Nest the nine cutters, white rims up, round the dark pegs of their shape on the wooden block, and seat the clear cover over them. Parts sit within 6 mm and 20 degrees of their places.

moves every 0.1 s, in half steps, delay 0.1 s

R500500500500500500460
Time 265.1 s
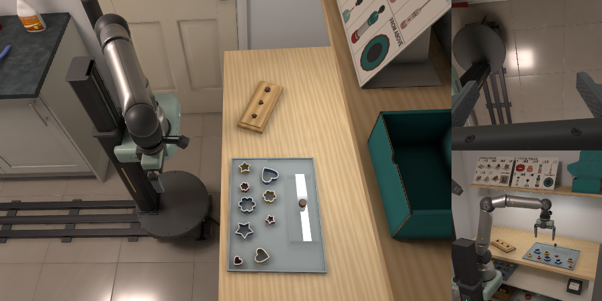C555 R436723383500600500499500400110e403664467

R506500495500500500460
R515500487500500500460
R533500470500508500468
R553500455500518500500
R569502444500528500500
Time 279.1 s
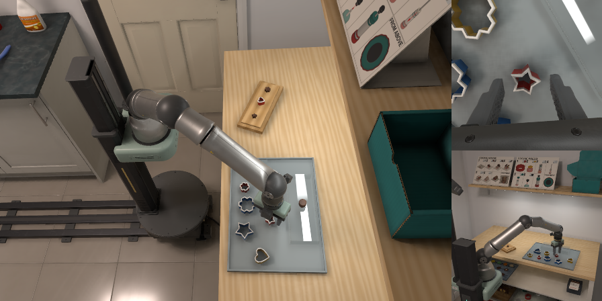C555 R515797377500600500585500447051e445702421

R500510500
R500504500
hold
hold
R500500500500500500460
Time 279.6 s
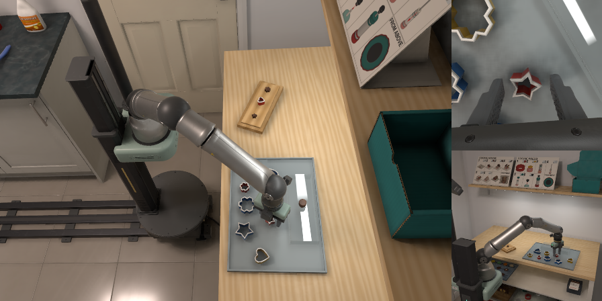C555 R515799377500600500585500447051e445703420

R500500500500500500460
R500500500500500500467
hold
R500498500
R502488501
R501474506
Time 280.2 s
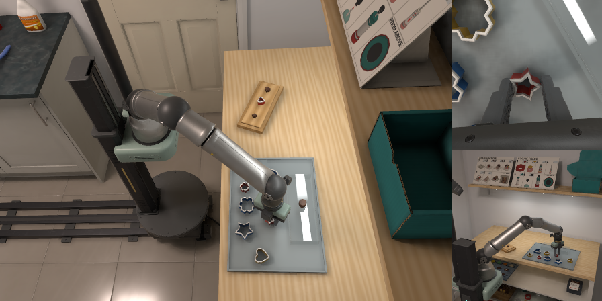C555 R515799377500600500585500447032e445703420

R497462530
R495458559500502500500
R493470584500508500500
R494488596502512501500
R493498603502514501500
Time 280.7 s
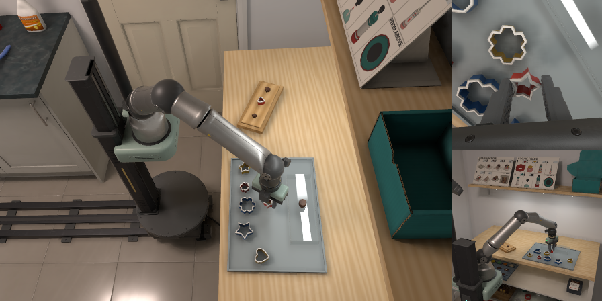C555 R514790389501600499583499445032e442693428

R493500603502514501500
R492500602500514500500
R492500602500514500500
R492498605502514501500
R493498603502514501500
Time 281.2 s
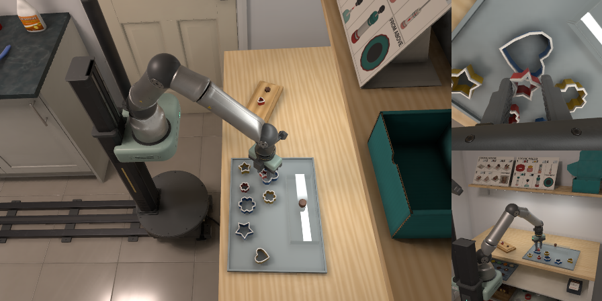C555 R512790421500600500574500433032e440682443

R493498603500514500500
R492496602500514500500e491480541
R492488602502514501500
R493480601502514501500
R493474601500514500500
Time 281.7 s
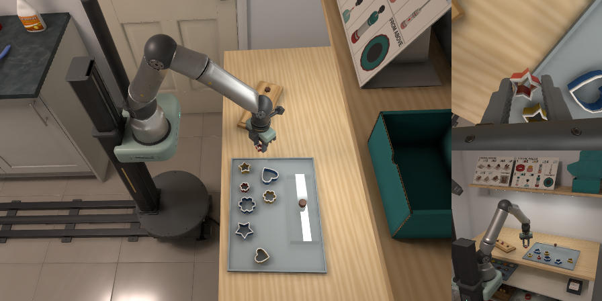C555 R510788450500600500564500423032e438676456

R492474598500514500500
R493482601502514501500
R493492601502512501500
R494498592500510500500
R493502581500508500500
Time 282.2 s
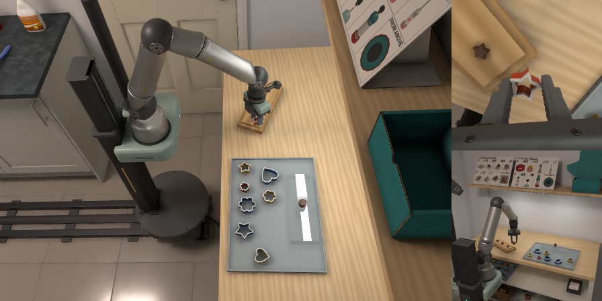C555 R507783478500600500553500415032e435671469

R495506562
R498506544501502498500
R499508527
R499508512
hold
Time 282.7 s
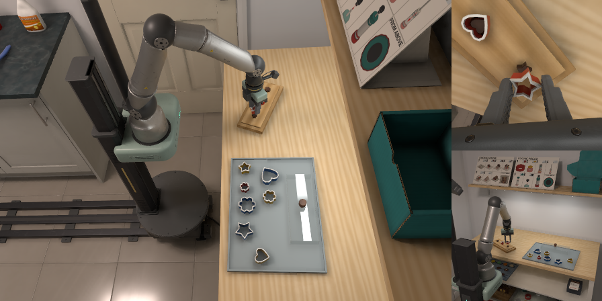C555 R506785491500600500550500414032e436671474

hold
R500500500
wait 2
R500508500
R500518500
R500522500
R500520500
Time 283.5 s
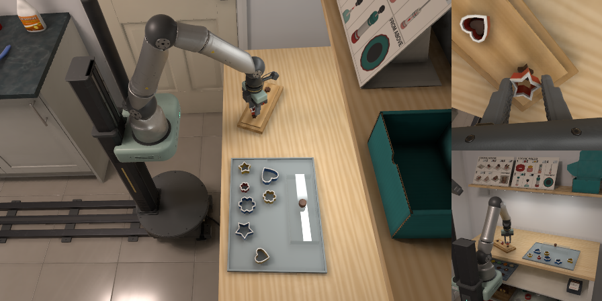C555 R506786491500600500550500414032e438672474

R500516500
R500514500
R500512500
R500512500499498502500
R500510500
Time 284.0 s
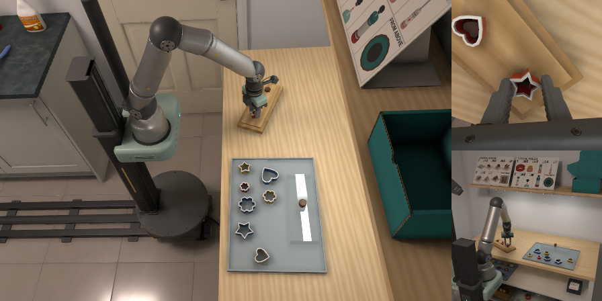C555 R506792491500600500550500414032e440673473

R500506500
hold
hold
R500502500502500501521
hold
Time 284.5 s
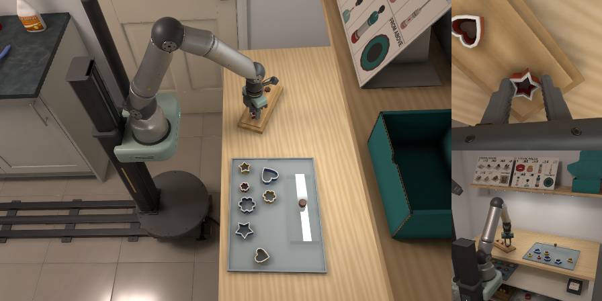C555 R506793491500600500551500414032e442674473

hold
hold
R500498500
R500490500
R498482499
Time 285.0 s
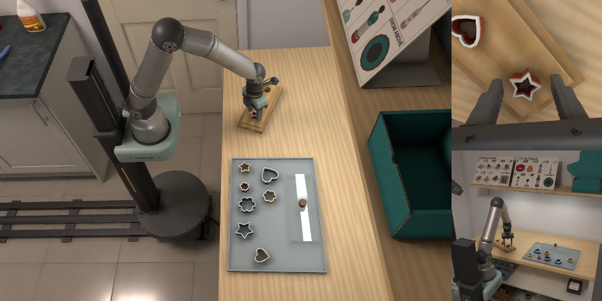C555 R506793491499600500551501414053e442674473

R497474485
R496470466500502500500
R491480440500504500500
R487492416500506500500
R485498402500508500500
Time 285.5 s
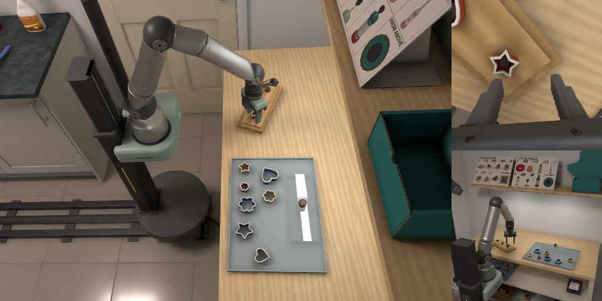C555 R505787483499600500550500413053e436672471

R485500402500508500500
R485500402500510500500
R483500401498510499500
R484500399498510499500
R485500402500510500500
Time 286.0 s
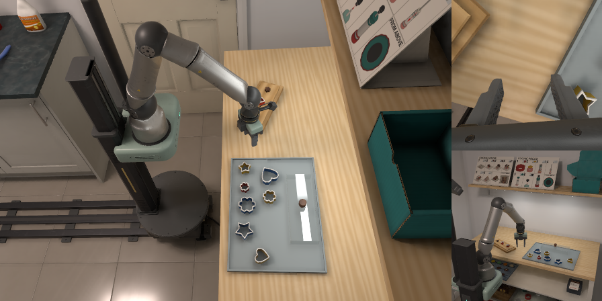C555 R500787453500600500541500409053e431671465

R483500401500510500500e494508462
R483500401500508500500
R485500402500508500500
R485502405499510502500
R485506415
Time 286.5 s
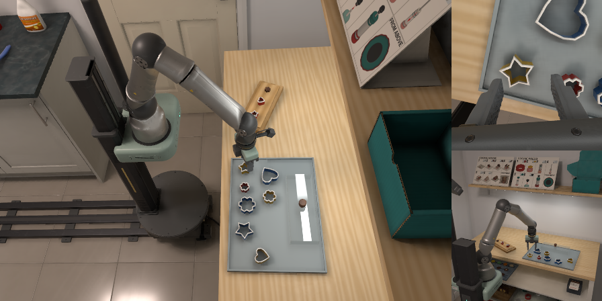C555 R496787425500600501533501406053e430673455

R490512429498504499500
R492522448
R496526469
R498520486
R498512496
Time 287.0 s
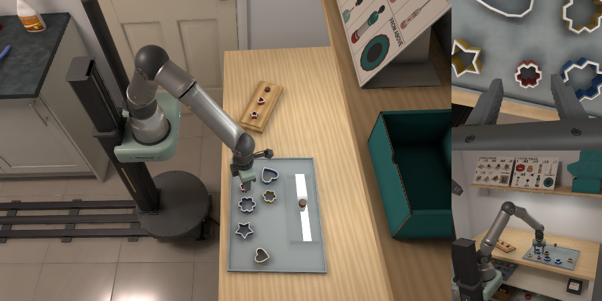C555 R494792410500600500530500405053e432677446

hold
hold
hold
R500508500
R500518500
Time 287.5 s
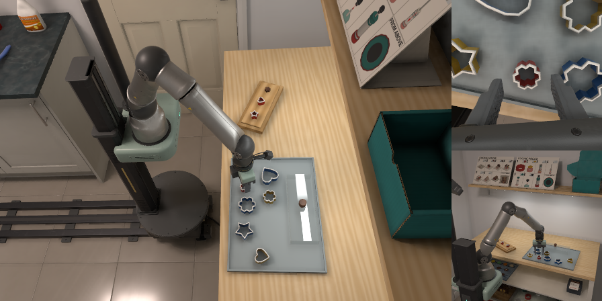C555 R493793410500600500530500405053e432677446

R502524501
R502524501
R500520500
R498512499
R500504500
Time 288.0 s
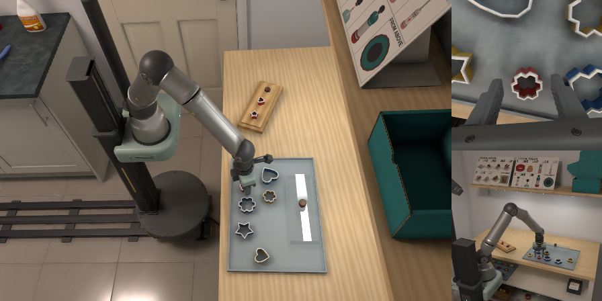C555 R494798410500600500530500405053e435679443

hold
R500500500
hold
R500500500500500500460
R500500500500500500460
R500500500500500500461
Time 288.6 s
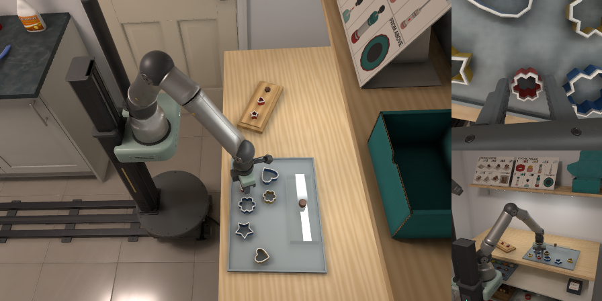C555 R494799410500600500530500405034e435680443

hold
R500498500
R502486501
R505472506
R518462529500498500500
R533460556
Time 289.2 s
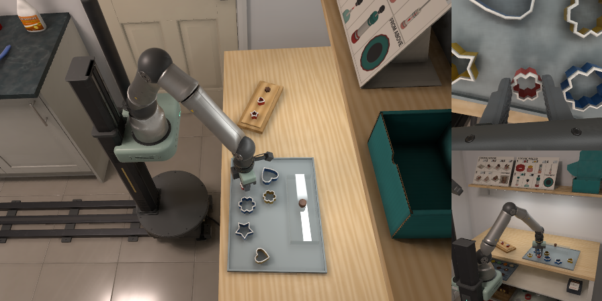C555 R494795412500600500530500405034e434678445

R540472582500496500500
R540490595502492501500
R534498603502490501500
R529500606500490500500
R522498608500490500500
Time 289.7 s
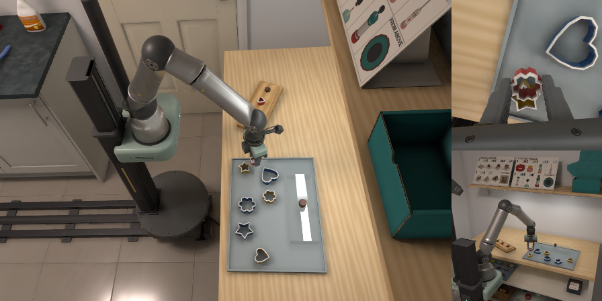C555 R505790436500600500537500407034e436675455

R519494606500490500500
R517484605501492498500
R515476605501492498500e497492530
R516474603500490500500
R517476602502490501500
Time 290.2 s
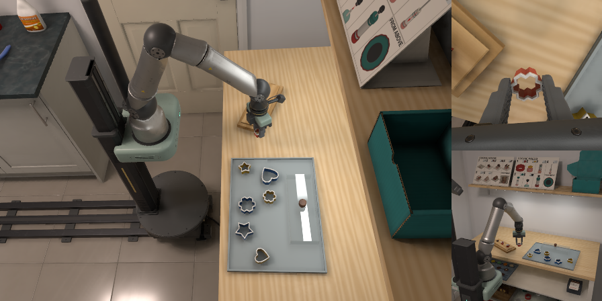C555 R510786466500600500545500411034e437673465

R519486606502490501500
R521494607500492500500
R521500607500492500500
R522500606500490500500
R523500607500490500500
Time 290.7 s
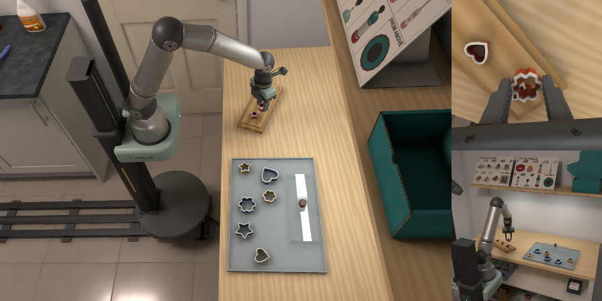C555 R515783496500600500553500415034e442674474

R523500604501490498500
R521502597501492498500
R519502586500494500500
R516504568
R512508550
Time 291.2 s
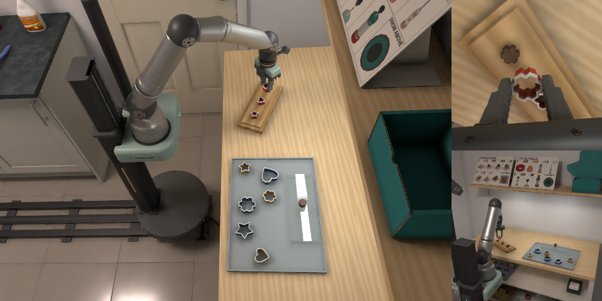C555 R521783523500600500559500419034e452680483

R506508528
R503506512
R500504503
hold
hold
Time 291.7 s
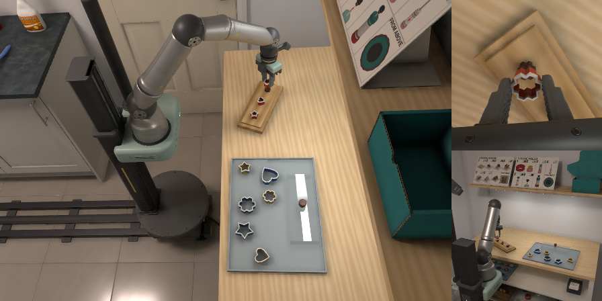C555 R522785528500600500559500419034e455682487

hold
R500510500
R500518500
R500522500
R500520500
R500516500
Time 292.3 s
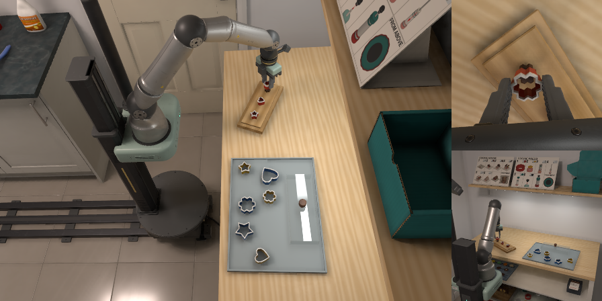C555 R522788528500600500559500419034e456683487

R502514501
R502514501
R500512500
R498508499
R500506500
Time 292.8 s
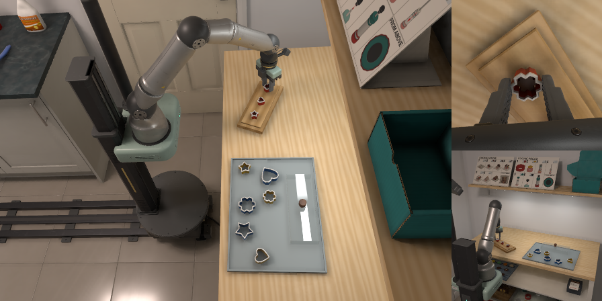C555 R522792528500600500559500419034e458685488

hold
hold
R500502500500500500529
hold
hold
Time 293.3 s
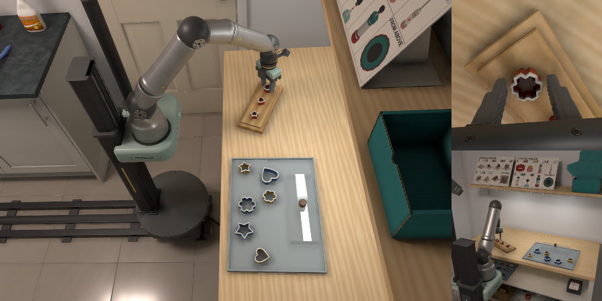C555 R522793528500600500559500419060e458685488

hold
R500494500
R500482500
R497476485
R488476457
R480482431500498500500e468474460
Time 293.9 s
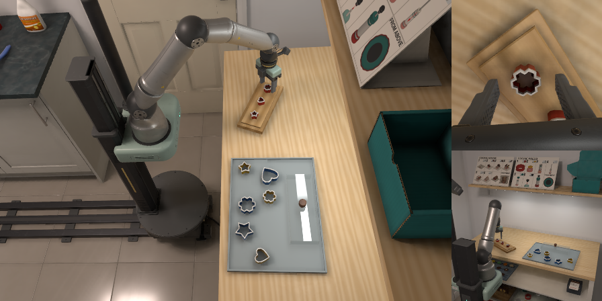C555 R522790527500600500559500419063e457683487

R475490412
R473498401500498500500
R472500400500496500500
R472500400
R473500401500498500500
